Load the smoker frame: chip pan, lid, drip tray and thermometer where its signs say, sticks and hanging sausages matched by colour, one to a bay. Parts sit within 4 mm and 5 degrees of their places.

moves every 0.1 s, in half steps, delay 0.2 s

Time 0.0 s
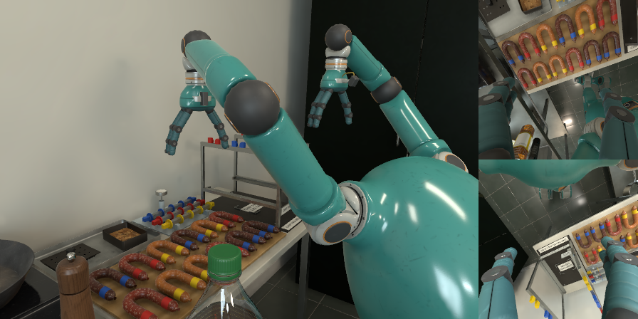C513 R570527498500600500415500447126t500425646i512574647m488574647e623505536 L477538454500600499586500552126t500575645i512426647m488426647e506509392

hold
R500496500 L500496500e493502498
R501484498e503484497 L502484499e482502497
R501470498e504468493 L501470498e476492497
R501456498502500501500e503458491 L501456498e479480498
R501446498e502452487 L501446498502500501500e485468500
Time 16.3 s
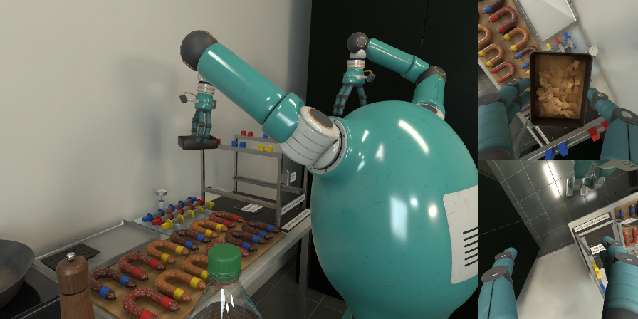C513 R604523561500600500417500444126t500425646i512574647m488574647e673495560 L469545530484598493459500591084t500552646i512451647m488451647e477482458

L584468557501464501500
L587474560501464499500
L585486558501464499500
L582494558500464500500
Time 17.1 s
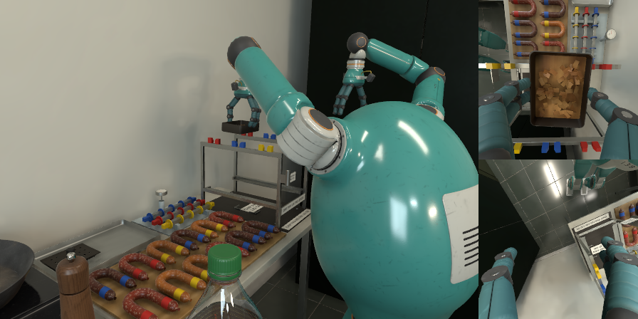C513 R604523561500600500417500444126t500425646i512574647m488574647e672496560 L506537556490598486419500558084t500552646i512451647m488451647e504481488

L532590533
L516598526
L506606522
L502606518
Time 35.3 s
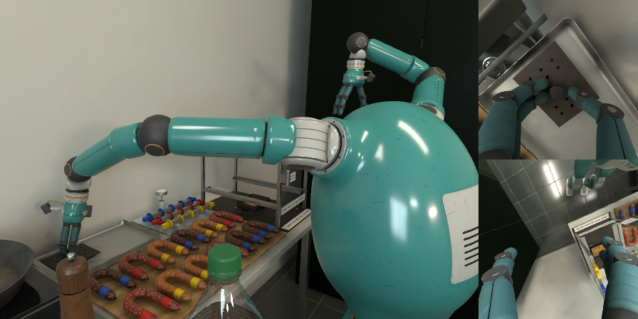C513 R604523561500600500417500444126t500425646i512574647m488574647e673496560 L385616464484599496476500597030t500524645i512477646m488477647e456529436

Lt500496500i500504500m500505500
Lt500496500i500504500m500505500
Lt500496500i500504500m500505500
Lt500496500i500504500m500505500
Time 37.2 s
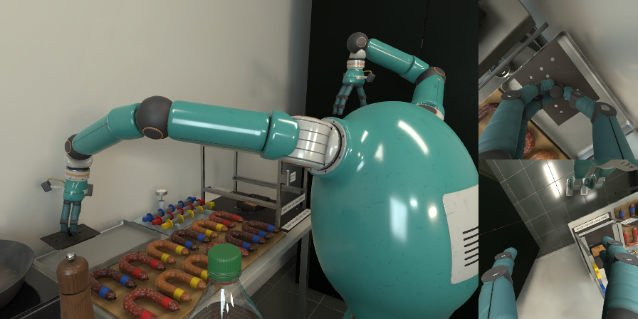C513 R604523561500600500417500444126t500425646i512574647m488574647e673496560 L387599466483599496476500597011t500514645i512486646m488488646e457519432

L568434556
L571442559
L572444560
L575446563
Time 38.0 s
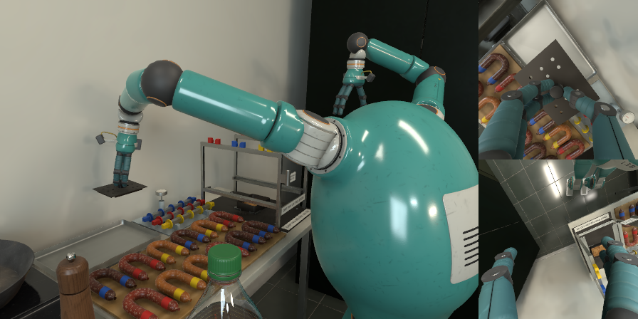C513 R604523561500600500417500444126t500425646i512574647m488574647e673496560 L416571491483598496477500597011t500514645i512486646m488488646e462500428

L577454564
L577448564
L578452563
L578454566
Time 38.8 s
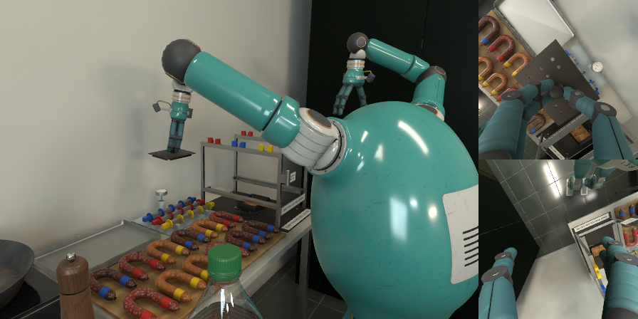C513 R604523561500600500417500444126t500425646i512574647m488574647e673495559 L451551519483598496477500597011t500514645i512486646m488488646e469488446

L580462567e540480563
L581462568
L583468567501500501500
L584468568
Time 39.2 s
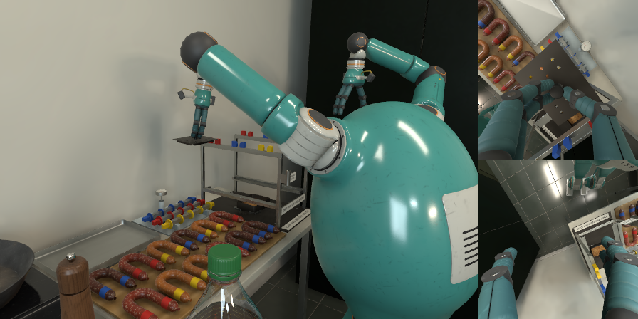C513 R604524561500600500417500444126t500425646i512574647m488574647e673495559 L468542533484599496478501597011t500514645i512486646m488488646e477482459

L583478567
L584484568
L586490570
L585502567e571510567
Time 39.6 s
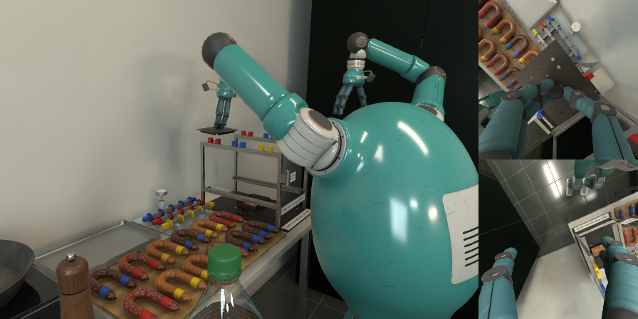C513 R604523561500600500417500444126t500425646i512574647m488574647e673496559 L486537548483598496477500597011t500514645i512486646m488488646e488481474

L585516564
L581538554
L571568542
L553586525
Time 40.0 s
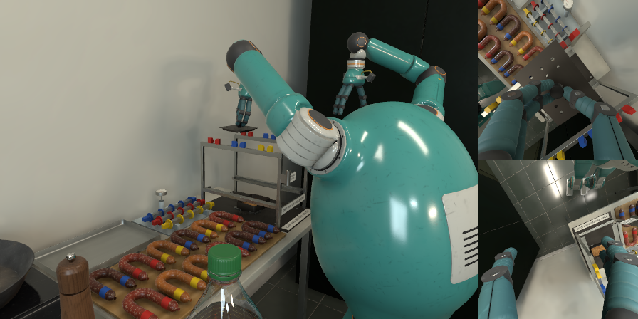C513 R604523561500600500417500444126t500425646i512574647m488574647e673495559 L505538562483598496477500597011t500514645i512486646m488488646e503483489

L539598512
L528604502
L523606499501502501500
L516608498
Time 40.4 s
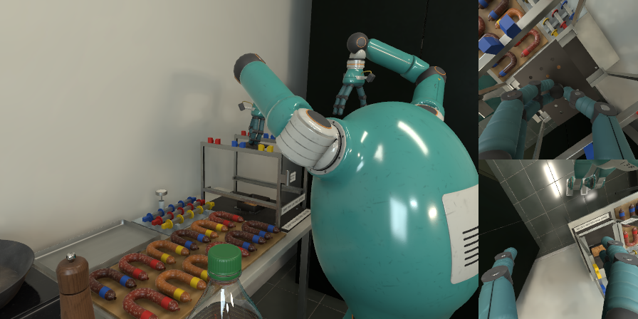C513 R604523561500600500417500444126t500425646i512574647m488574647e673495559 L516558567483598496477500597011t500514645i512486646m488488646e508491497

L507608498e496542516
L500608500e498548517
L500602500e499550518
L500590500e499548516
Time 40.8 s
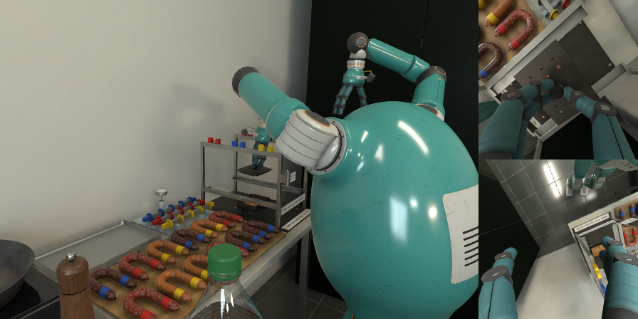C513 R604523561500600500417500444126t500425646i512574647m488574647e673495559 L519582567483598496478500597011t500514645i512486646m488488646e507500501

L499558501e500532508
L499530501
hold
L501502499
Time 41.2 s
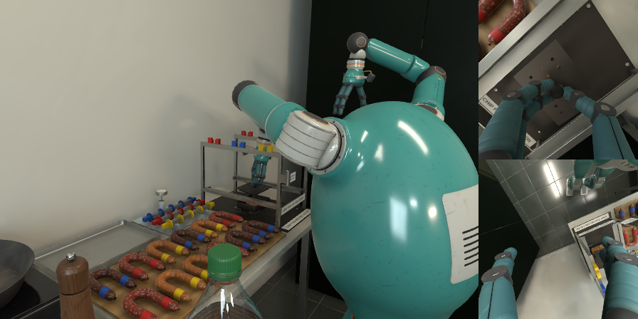C513 R604523561500600500417500444126t500425646i512574647m488574647e673495559 L519598567483598496477500597011t500514645i512486646m488488646e507510504

hold
hold
hold
L499504501498500496500
L497512503497498492500
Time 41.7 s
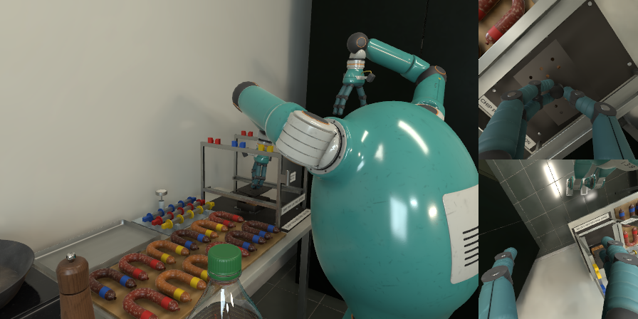C513 R604523561500600500417500444126t500425646i512574647m488574647e673495559 L519599566483598496478500597011t500514645i512486646m488488646e507511504

L496528504495496490500t500482492m500517493
L497540506496498493500
L500542503
L501534501
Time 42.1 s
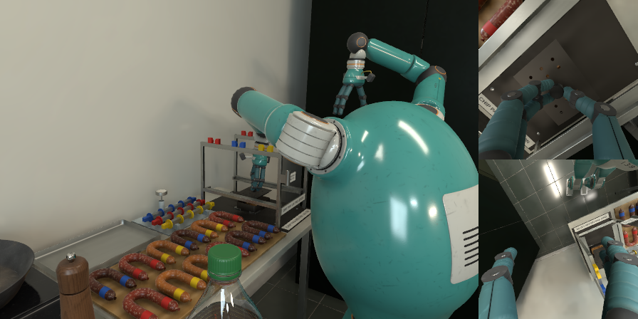C513 R604523561500600500417500444126t500425646i512574647m488574647e673495559 L518603567489599493476504597011t500515645i512486646m488488646e506514505

L500520500
L499512499
L500504500
hold
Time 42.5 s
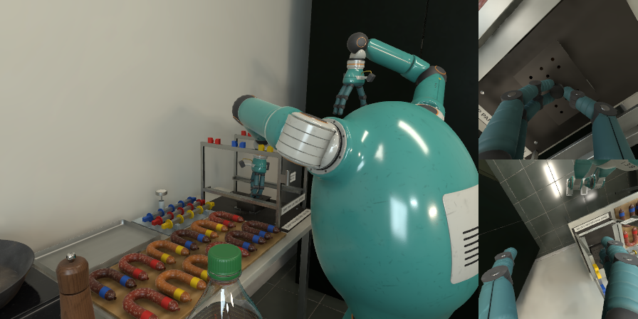C513 R604523561500600500417500444126t500425646i512574647m488574647e673495559 L518610567489599493476504597011t500515645i512486646m488488646e507520506

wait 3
L500500500t500491496i500508497m500509496
Lt500499500i500501500m500501500
Lt500501500i500498500m500499500
Lt500502500i500497500m500497500
Lt500503500i500496500m500496500
Lt500508500i500492500m500490500
Lt500512500i500488500m500486500
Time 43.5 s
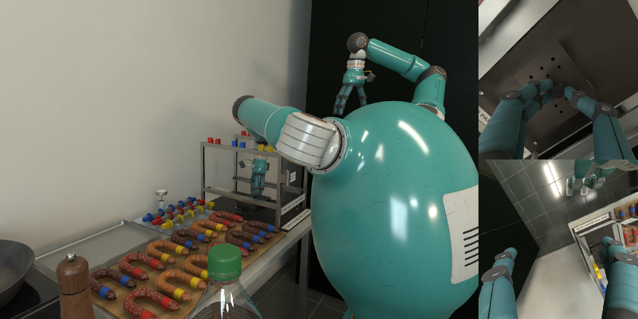C513 R604523561500600500417500444126t500425646i512574647m488574647e673495559 L518610567489599493476504597015t500517645i512483646m488486647e507521506

Lt500509500i500491500m500489500
Li500495500
hold
hold
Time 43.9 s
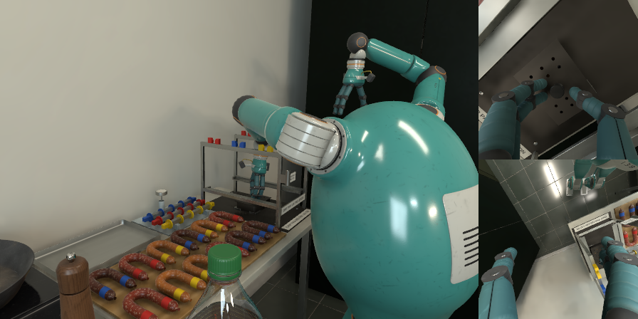C513 R604523561500600500417500444126t500425646i512574647m488574647e673495559 L518610567489599493476504597037t500527645i512473646m488474647e507521506

hold
L500490500t500492500i500508500m500509500
L500478500t500488500i500512500m500512500
L500458500t500489500i500512500m500512500
L500444500t500495499i500504499m500504499
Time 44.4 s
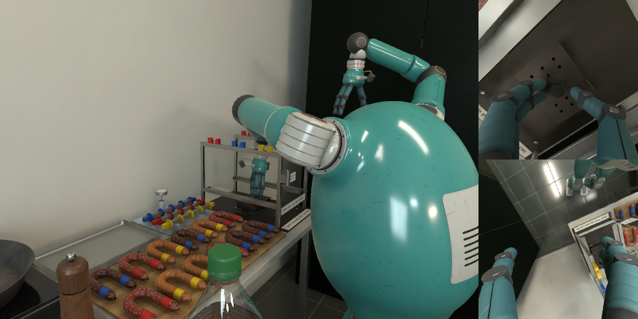C513 R604523561500600500417500444126t500425646i512574647m488574647e673495559 L518609567489599493476504597033t500525646i512475647m488476647e507520506

L500434500t500497500i500503500m500503500
L501432499t500494498i500504499m500505499
L499428499t500487495i500510497m500511497
L499428499t500498500i500502500m500502500
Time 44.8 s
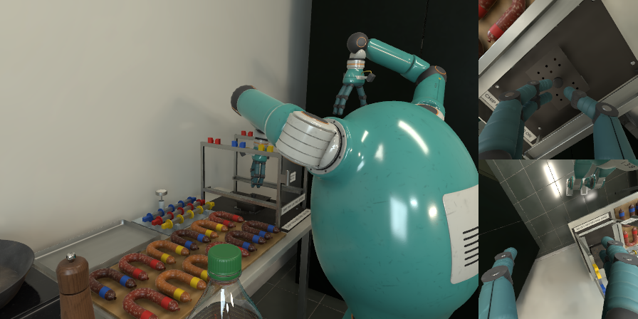C513 R604523561500600500417500444126t500425646i512574647m488574647e673495559 L519596567489599493476504597016t500517645i512483646m488484646e506513504

L499420499499498499500t500504502i500498501m500497501
L494408495
L486400489m500497501
L477394484e492444471
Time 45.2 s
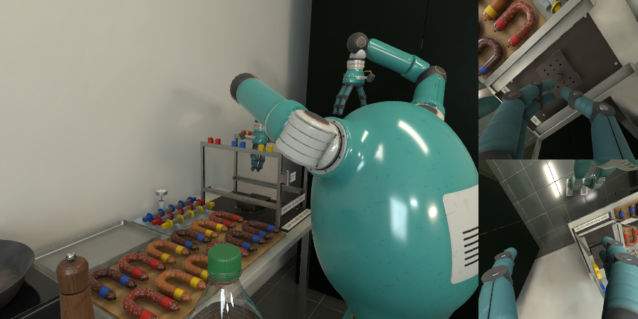C513 R604523561500600500417500444126t500425646i512574647m488574647e673495559 L518579567489599493476504597009t500513645i512487646m488487646e505505502

L468396478500502500500t500501500e489444468
L460398473499506499500e482450461
L449410463498516496500e468458456
L439420454498528496500
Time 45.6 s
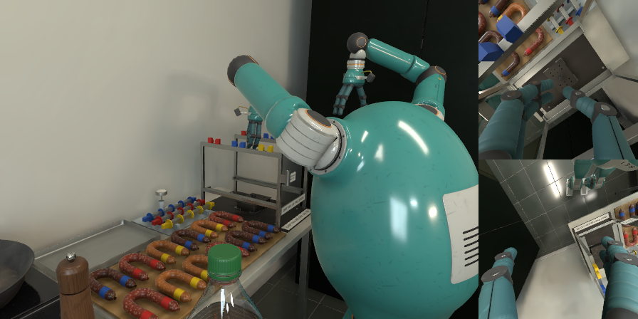C513 R604523561500600500417500444126t500425646i512574647m488574647e673495559 L512557563489599493477504597013t500516645i512485646m488485647e503493495

L426454441498532496500
L417484433498532496500
L416514432498530496500
L416534435498530496500
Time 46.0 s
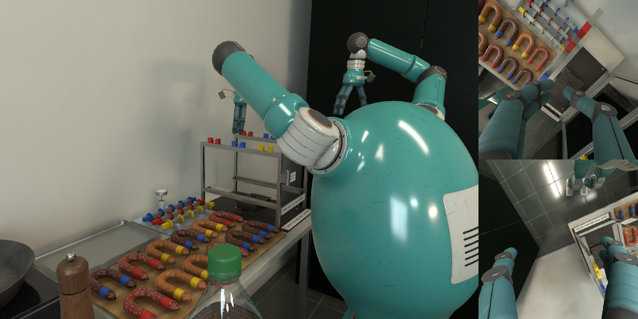C513 R604523561500600500417500444126t500425646i512574647m488574647e673495559 L498543552491599495497505600014t500516645i512485646m488485647e494485483

L418550439498528496500e439520437
Re496504504 L418558444498526496500e446524441
L421562450498524496500e453530448
L419568454498524496500
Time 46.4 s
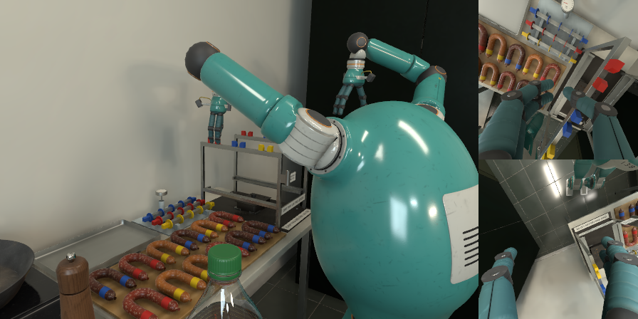C513 R604523561500600500417500444126t500425646i512574647m488574647e673495559 L480551538493600497519504598014t500516645i512485646m488485647e478487468

L420568457500524497500
L420572457500524497500
L422570460500524497500
L422572460498524496500
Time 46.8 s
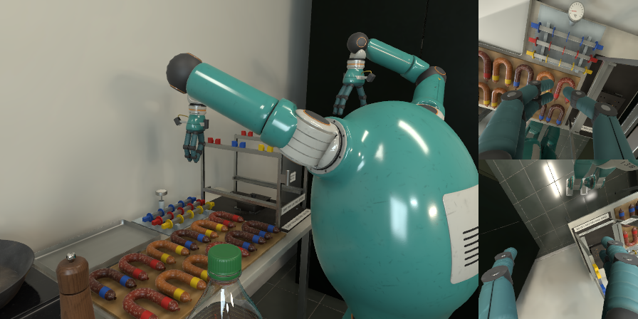C513 R604523561500600500417500444126t500425646i512574647m488574647e673495559 L462565528496600498537504593014t500516645i512485646m488485647e468495457

L421574461497524497500
L423572463500522497500
L423572463501514499500e485534486
L423572463500506500500
